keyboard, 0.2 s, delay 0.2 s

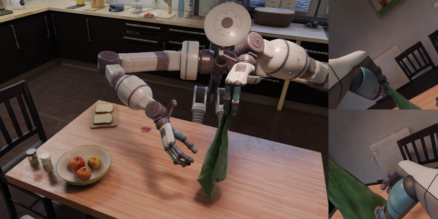R 122 735 835, 80 51 -31, -36 0 -93, 46, tips 22 25 153, 30 91 155, 6 91 154. L 237 486 793, -10 94 -32, 35 34 88, 0, tips 21 -52 154, 31 -65 155, 5 -62 155. Camera 937, 1 53 85, 100 -2 0

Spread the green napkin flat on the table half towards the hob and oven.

R> a12 r2 w5
